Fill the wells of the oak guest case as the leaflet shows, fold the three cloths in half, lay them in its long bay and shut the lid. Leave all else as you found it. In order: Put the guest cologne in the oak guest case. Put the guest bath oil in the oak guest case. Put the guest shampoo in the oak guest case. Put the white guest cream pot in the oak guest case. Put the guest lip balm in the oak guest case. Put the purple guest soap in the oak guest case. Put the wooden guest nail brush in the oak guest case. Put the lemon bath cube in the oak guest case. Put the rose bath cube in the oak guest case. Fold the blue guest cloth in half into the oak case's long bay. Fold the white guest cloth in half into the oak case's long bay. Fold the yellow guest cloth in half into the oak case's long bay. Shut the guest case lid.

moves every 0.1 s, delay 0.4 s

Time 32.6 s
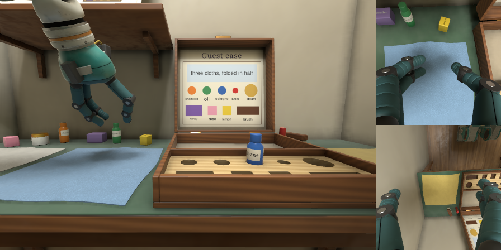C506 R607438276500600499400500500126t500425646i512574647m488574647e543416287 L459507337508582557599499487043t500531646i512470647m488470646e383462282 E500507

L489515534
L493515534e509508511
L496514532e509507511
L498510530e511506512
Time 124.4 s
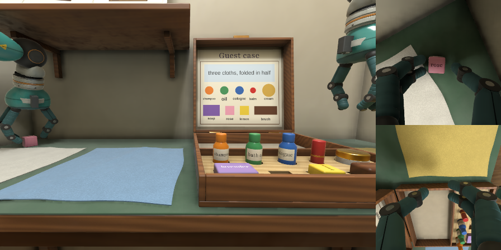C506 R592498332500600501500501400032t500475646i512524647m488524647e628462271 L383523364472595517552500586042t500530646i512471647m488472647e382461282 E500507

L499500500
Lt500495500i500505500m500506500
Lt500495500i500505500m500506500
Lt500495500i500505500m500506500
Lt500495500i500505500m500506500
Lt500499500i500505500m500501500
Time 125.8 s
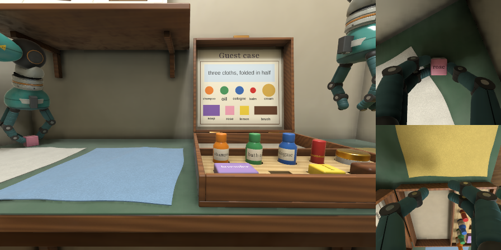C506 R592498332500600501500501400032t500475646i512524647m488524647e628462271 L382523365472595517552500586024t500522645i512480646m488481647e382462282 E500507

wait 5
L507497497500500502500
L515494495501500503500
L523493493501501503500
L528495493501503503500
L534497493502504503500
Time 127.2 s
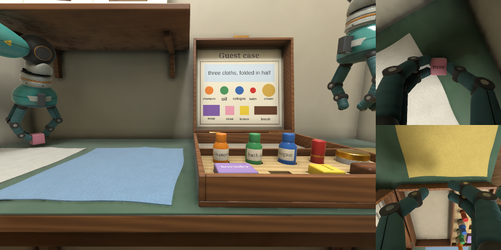C506 R592498332500600501500501400032t500475646i512524647m488524647e628462271 L393521362468593520554501584023t500521645i512480647m488481647e382460281 E500507

L539499492501508501500
L539498493501508501500
L539499492500508501500
L539499491500509501500
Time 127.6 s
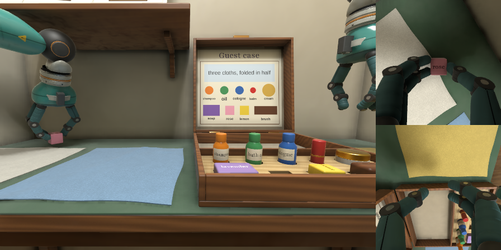C506 R592498332500600501500501400032t500475646i512524647m488524647e628462271 L408520359467591524560500580023t500521645i512480647m488481647e385459284 E500507

L537499490501509501500
L538498487501510500500
L537497485500511500500
L536496483499511500500
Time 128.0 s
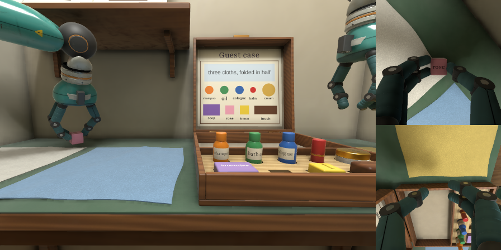C506 R592498332500600501500501400032t500475646i512524647m488524647e628462271 L426519356469590529569501572023t500521645i512480647m488481647e389458288 E500507

L535495481499511500500e511493507
L533494480500510500500
L532494479500510500500
L532495477500510499500
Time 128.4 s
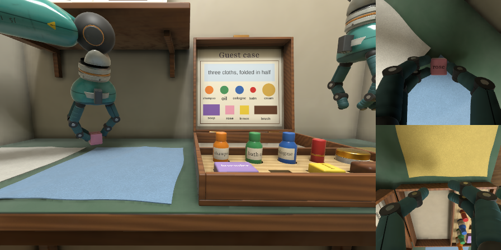C506 R592498332500600501500501400032t500475646i512524647m488524647e628462271 L442518350473590535579500561023t500521645i512480647m488481647e394458292 E500507

L532494477500511499500
L531494476499511500500
L530494474498511500500
L528494472498512500500
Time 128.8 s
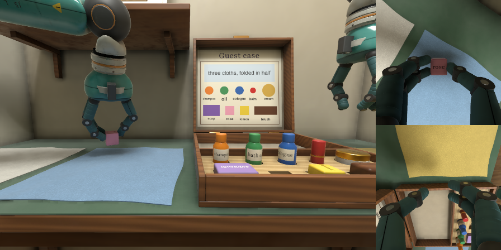C506 R592498332500600501500501400032t500475646i512524647m488524647e628462271 L457516342478590538588501548023t500521645i512480647m488481647e399457295 E500507

L525493471498513499500
L524493469497512499500e511491504
L523493468497512500500
L523493469497513500500
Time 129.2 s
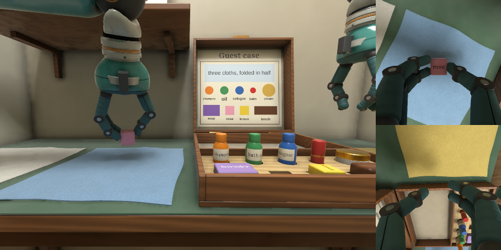C506 R592498332500600501500501400032t500475646i512524647m488524647e628462271 L472513329486590540595501531023t500521645i512480647m488481647e406455299 E500507

L525494471497513499500
L528496474497512499500
L531498478497510500500
L535499483497506500500
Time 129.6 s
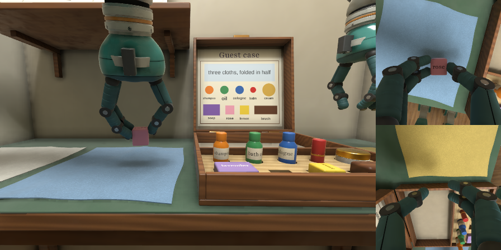C506 R592498332500600500500500400032t500475646i512524647m488524647e628462271 L481510318493592539599501515023t500521645i512480647m488481647e411452301 E500507

L538499487
L539500490499500500500
L539501492499500500500e542497504
L539501494e541496501
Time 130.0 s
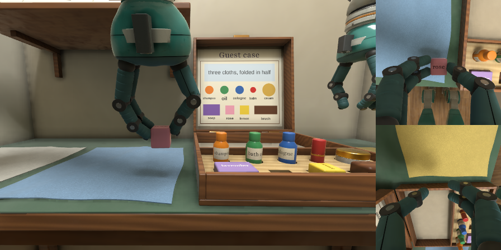C506 R592498332500600501500501400032t500475646i512524647m488524647e628462271 L493508306501593536600500497023t500521645i512480647m488481647e421451304 E500507

L539501496499500500500
L538504497
L536506498
L531508499
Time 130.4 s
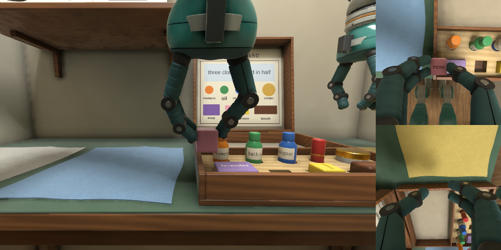C506 R592498332500600501500501400032t500475646i512524647m488524647e628462271 L510508301501594534600501495023t500521645i512480647m488481647e440450307 E500507

L524510500
L517513500500500499500
L510514500
L504508501
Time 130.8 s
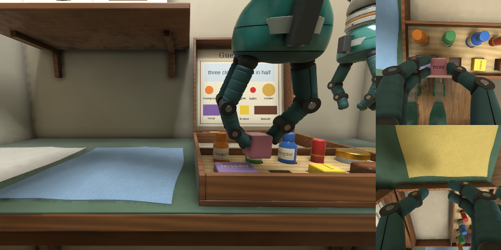C506 R592498332500600501500501400032t500475646i512524647m488524647e628462271 L527510300500594533600501496023t500521645i512480647m488481647e456450306 E500507

L501502500
L500500500
hold
hold
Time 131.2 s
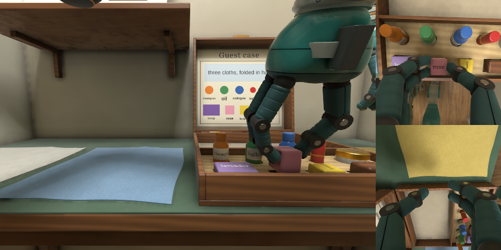C506 R592498332500600501500501400032t500475646i512524647m488524647e628462271 L535515300501594533600501496023t500521645i512480647m488481647e464454306 E500507

L499500499501501500500
L499501498501502500500
L500502499
L500503500
L500503500
L500503499
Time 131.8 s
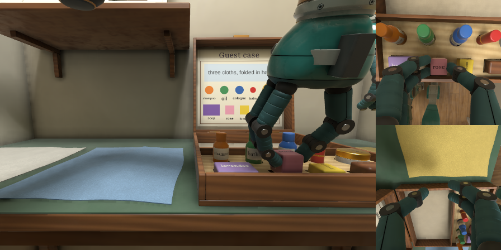C506 R592498332500600501500501400032t500475646i512524647m488524647e628462271 L535516300501594534600501495023t500521645i512480647m488481647e464454306 E500507

L500503499
L500503500
L500503501
L500503500
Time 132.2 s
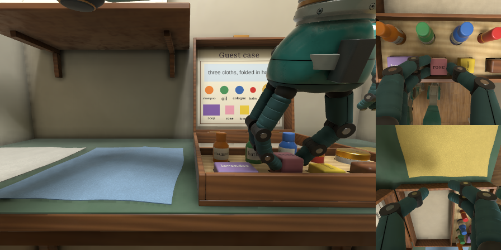C506 R592498332500600501500501400032t500475646i512524647m488524647e628462271 L535517299502594534600501494023t500521645i512480647m488481647e464455306 E500507

L500502500
hold
hold
Lt500492497i500506498m500506498
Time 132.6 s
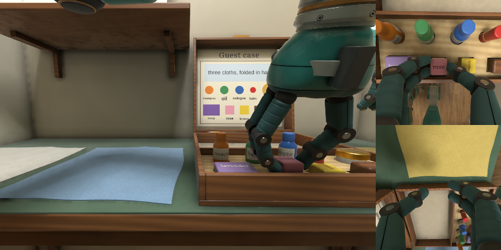C506 R592498332500600501500501400032t500475646i512524647m488524647e628462271 L535518299502594534600501494023t500521645i512480647m488481647e464455306 E500507

Lt500497499i500502499m500502499
Lt500501500i500499500m500499500
Lt500502500i500498500m500498500
Lt500503500i500497500m500497500
Lt500503500i500496500m500497500
Li500497500m500496500
hold
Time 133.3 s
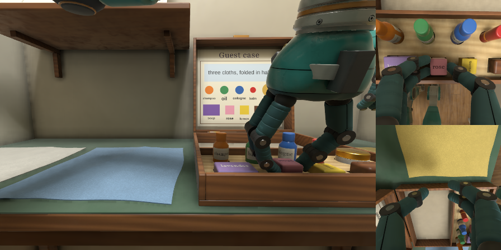C506 R592498332500600501500501400032t500475646i512524647m488524647e628462271 L535519299502594534600501494026t500522645i512479647m488480647e464456306 E500507

hold
hold
hold
hold
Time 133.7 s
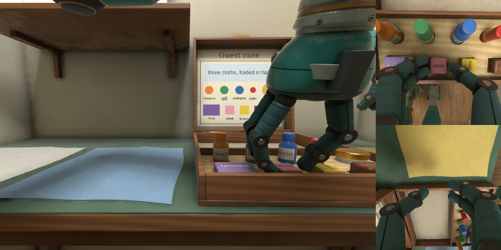C506 R592498332500600501500501400032t500475646i512524647m488524647e628462271 L535519299502594534600501494033t500526646i512475647m488475647e464456306 E500507

L500493499
L499484499
L497478499
L495477499499497500500
L489482500498492500500
R499500500 L482490502497487500500
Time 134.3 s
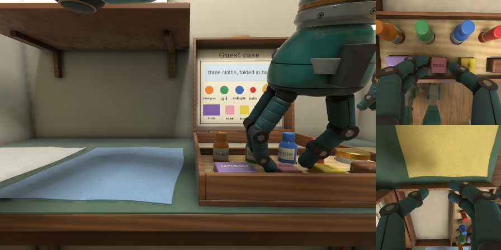C506 R592498332500600501500501400032t500475646i512524647m488524647e628462271 L535517299502594534600501494034t500526646i512475647m488475647e464455306 E500507

R492501500 L474494504497485499500
R483501499501500500500 L468496505497485499500
R475502498503500500500 L463497506496485499500
R470502497504500500500 L462498507496485500500
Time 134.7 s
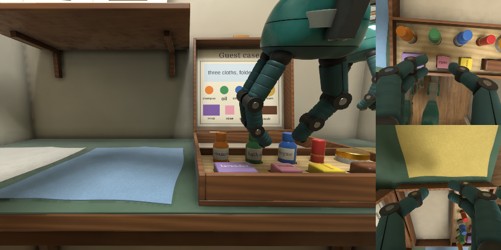C506 R592498332500600501500501400032t500475646i512524647m488524647e628462271 L531508299499595532600500502034t500526646i512475647m488475647e462450305 E500507

R466503496504500500500 L462498507497486500500
R462504496504500500500 L462498508497486499500e463497498
R460505496505500500500e488503516 L462499509497485499500
R461505496505500500500 L463499508496485499500
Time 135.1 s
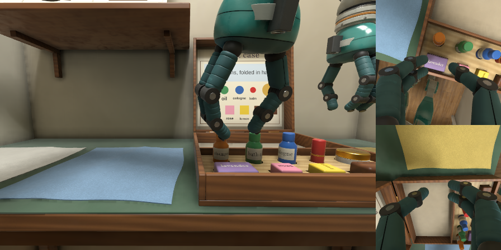C506 R583499332500600503499503400032t500475646i512524647m488524647e627463273 L516507301494596526597499525034t500526646i512475647m488475647e450450307 E500507

R461504496505500500500 L465500508497485498500
R460505496504500500500 L467502509498485497500
R460505496504500501500e480497519 L468502511499485496500
R461506496503500501500e481494517 L469503511499485496500
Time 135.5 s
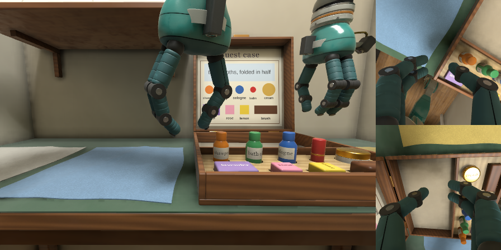C506 R565501330500599511499511401032t500475646i512524647m488524647e622465281 L498506305490598519588500548034t500526646i512475647m488475647e430450306 E500507

R461506496e476499520 L469504512499485496500
R461506496e472504522 L469506512499485496500
R461506497e472500520 L469507513499484496500
R461507496e470493518 L469508513499485496500
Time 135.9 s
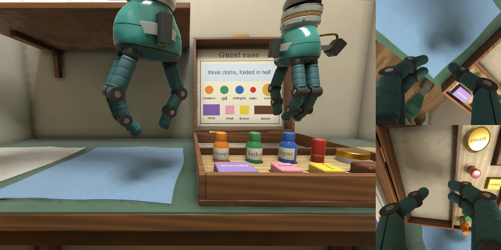C506 R550503329500599517499517401032t500475646i512524647m488524647e615465288 L486507309492598515576496564034t500526646i512475647m488475647e418452303 E500507

R461506496501500500500e468493517 L470508513499485495500
R462507496e468499516 L472508513499485495500
R462509497 L473508513499485496500
R462509497 L474508511499485496500
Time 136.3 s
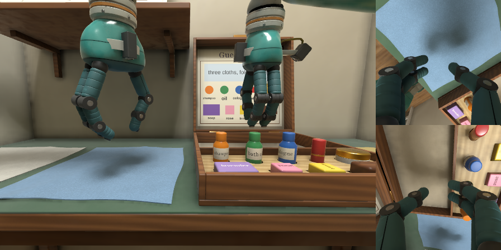C506 R533505327500599517499517401032t500475646i512524647m488524647e604465297 L472509314495599512559494580034t500526646i512475647m488475647e403454297 E500507

R461509498499499500500 L475509510499485496500
R462511499497499500500 L477509510498485497500
R464514500494500500500 L480509509497485499500
R468514501492500501500 L482509508496486500500
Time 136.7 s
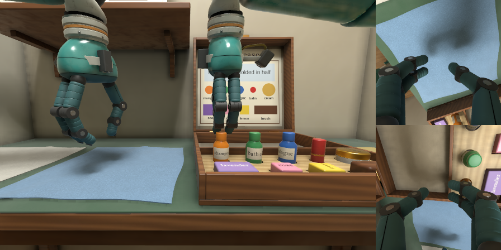C506 R516509326500599517499517401032t500475646i512524647m488524647e590464304 L460513319499600509539492592034t500526646i512475647m488475647e391456289 E500507

R473514501493500501500 L485509506496488501500
R476514500494500500500 L487508505496490501500
R481511500495500500500 L491507504497492500500
R485508501496500500500 L493505503498494500500
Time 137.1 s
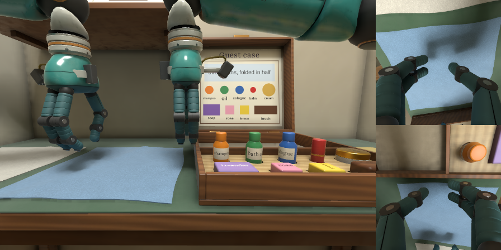C506 R498515325500600509500509400032t500475646i512524647m488524647e570468309 L449517324501600505515495599034t500526646i512475647m488475647e384459283 E500507

R492505500 L496503502499496501500
R498502500499500500500
hold
hold
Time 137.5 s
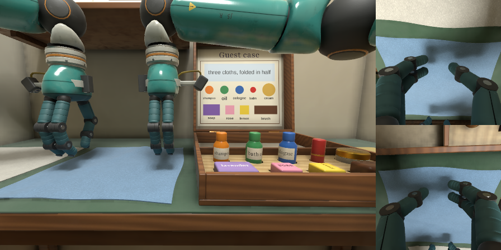C506 R490519325500600501500501400032t500475646i512524647m488524647e563470310 L445520325500600500503500600034t500526646i512475647m488475647e384460283 E500507

Rt500496500i500504500m500504500 L501501500t500504500i500496500m500496500
R500502499t500491500i500509500m500509500 L501502500500501499500t500508500i500492500m500492500
R501503499500501501500i500509500 L501503500
R501503499 L501504501500501500500t500505500
R501503500500502500500 L501504501500502500500
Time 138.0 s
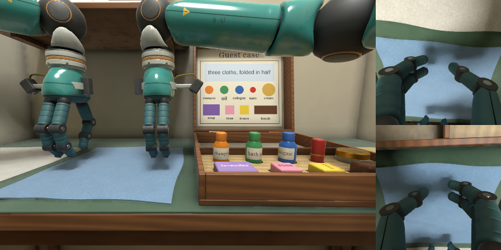C506 R489520325500600500500500400032t500475646i512524647m488524647e560471310 L444521326499600500500500600034t500526646i512475647m488475647e384460283 E500507

R501504500 L501504501
R501504499501501500500 L501504501500501499500
R501503499 L501504501
R501502500500501500500 L501503501501501500500
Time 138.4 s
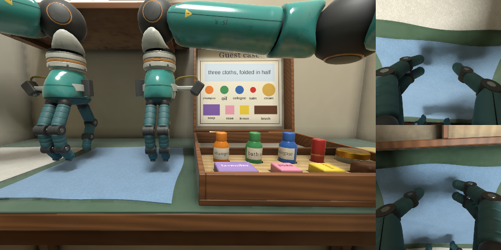C506 R489521325500600500499500400048t500467646i512532647m488532647e561472310 L445522326500600500502500600048t500533646i512468647m488468647e384461283 E500507

R501502500
hold
hold
hold
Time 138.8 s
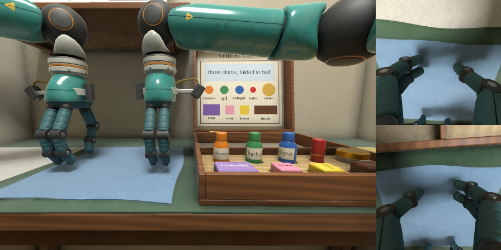C506 R489523325500600500497500400050t500466646i512533647m488533647e562473310 L445524326501600500504500600050t500534646i512467647m488467647e384462283 E500507

R500501500 L500501500
R500502500 L500503500
R500503500 L500504500
R499503500 L500503500
R500503500 L500503500
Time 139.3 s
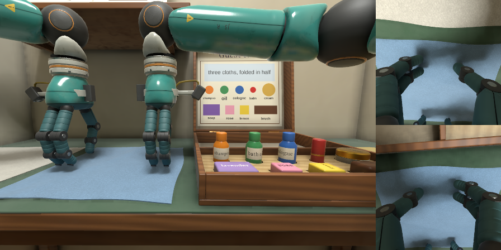C506 R489523325500600500496500400050t500466646i512533647m488533647e562473310 L446524326500600501504499600050t500534646i512467647m488467647e384462284 E500507

R500503500 L500504500
R500503500 L500504500
R500503500 L500503500
R500504500 L500504500
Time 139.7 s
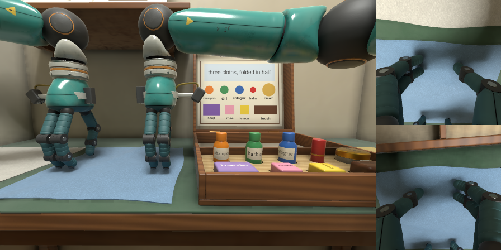C506 R489524325500600500496500400050t500466646i512533647m488533647e562474310 L446525326500600501504499600050t500534646i512467647m488467647e384462284 E500507

R500504500
hold
Lm500499500
hold
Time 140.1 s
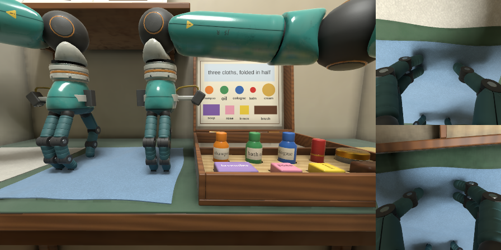C506 R489526325500600500496500400049t500466646i512533647m488532646e562475310 L446527326500600500504500600049t500534646i512467646m488468647e384463284 E500507

Li500499501
Rm500501501
Rm500502501 L500503500500500500500
R500503501500500500500 L500503500499500500500
R500503501499500500500 L500503500498500499500i500498501
R500503501499500500500 L500503500498500499500
R500503500i500501500
hold
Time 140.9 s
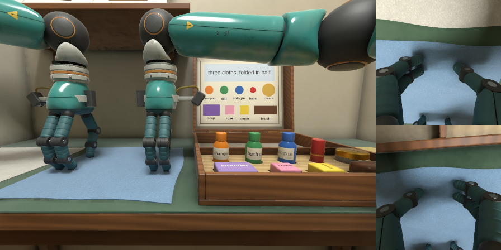C506 R489526325500600499496499400049t500466646i512533646m488532646e562475310 L446527326500600500504500600049t500534646i512468646m488467646e384463284 E500507

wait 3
Lt500501500
Rt500499500m500502500 Li500497500
hold
hold
Rt500505500i500495500m500496500 Lt500496500i500504500m500505500
R500503500 L500504500
Rm500495500 Li500505500m500505500
Rt500505500i500495500m500495500 Lt500495500m500505500
Rt500505500i500495500 Lt500500501m500505500
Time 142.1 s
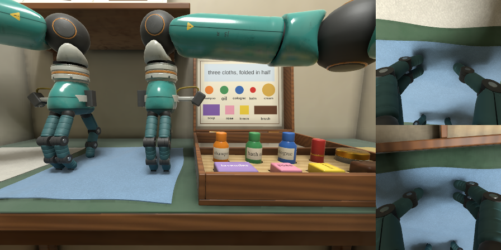C506 R489526325499600498496498400050t500466645i512533646m488533646e562475310 L446527326501600498504502600050t500534645i512467646m488467646e384463284 E500507

Rt500505500m500495500 L500503500i500501500m500505500
Rt500505500i500495500 Li500499500m500505500
Rt500505500m500495500 L500504500m500505500
Rt500505500i500495500 Li500499500m500505500
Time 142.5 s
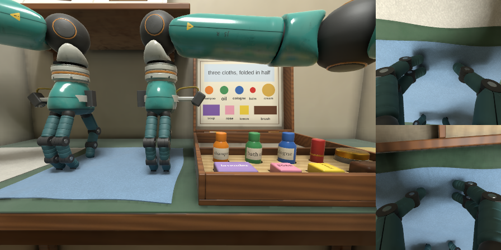C506 R489526324499600498496498400043t500471646i512531646m488531646e562475310 L446527327501600498504502600046t500533645i512468647m488472647e384463284 E500507

Rt500506500i500499500m500495500 Lm500505500
Rt500506500m500495500 Lt500500499m500505500
Rt500506500m500494500 Lm500505500
Rt500506500m500499500 Lm500505500
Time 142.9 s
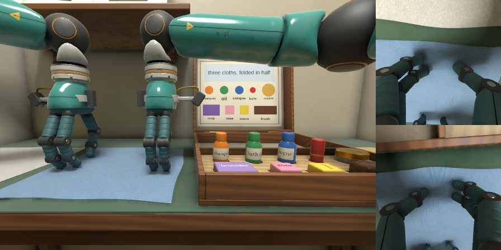C506 R489526324499600498496498400037t500476646i512531647m488529647e562475310 L446527327501600499504501600043t500533646i512469647m488478647e384463284 E500507

Rt500506500 Lm500505500
R500503502t500506499 Lt500500501m500505500
Rt500507499 Li500500501m500501499
Rt500507499m500498499 Lt500488498i500509499m500509497
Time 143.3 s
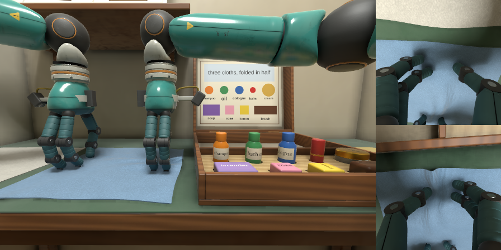C506 R489526324499600498497498400031t500482646i512531647m488529647e562475310 L446527327501600498504502600040t500533645i512469646m488484647e384463284 E500507

Rt500505500 Lt500476493i500518495m500517492
R500503501t500505500m500499500 Lt500469488i500525492m500522490
Rt500505500i500499500 Lt500475490i500525493m500519492
Rt500506500i500499500 Lt500485494i500517495m500514495
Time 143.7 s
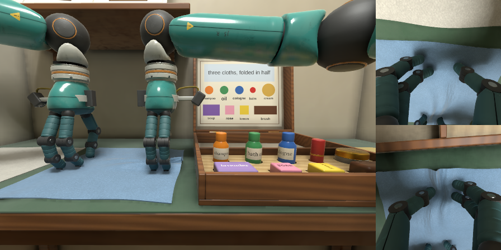C506 R489526325499600498496498400024t500489646i512531647m488530647e562475310 L446527327501600498504502600039t500534646i512469647m488486647e384463284 E500507

Rt500511495i500490498m500491498 L500501500t500491498i500510498m500512497
Rt500521487i500481495m500481495 L500502500t500490497i500508498m500513495
Rt500527481i500475492m500475492 L500503500t500489496i500507499m500514494
Rt500520486m500480493 L500504500t500488495i500508498m500515493
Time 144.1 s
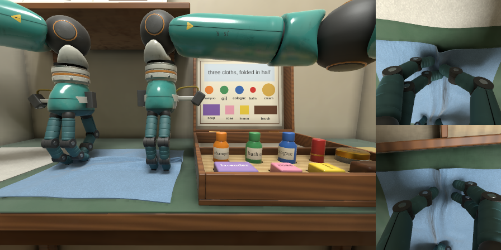C506 R489526325499600498496498400021t500493646i512532647m488530647e562475310 L446527326501600497504503600000t500506637i512492640m488503640e384464284 E500507

R500502500t500517489i500483494 Lt500488494i500509497m500516492
Lt500487494i500508497
R500503501 Li500507497
Rm500483494 Lt500486493m500516490
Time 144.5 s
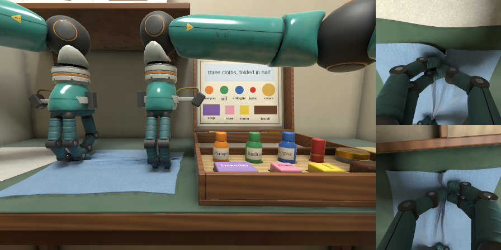C506 R489526325499600498496498400000t500505640i512521644m488520644e562475310 L446527327501600498504502600000t500505639i512496641m488505642e384464285 E500507

L499503499i500507497
Ri500482494
hold
R500503500 L500504499
Rm500482494 Lt500486493
Lt500486492i500508496
hold
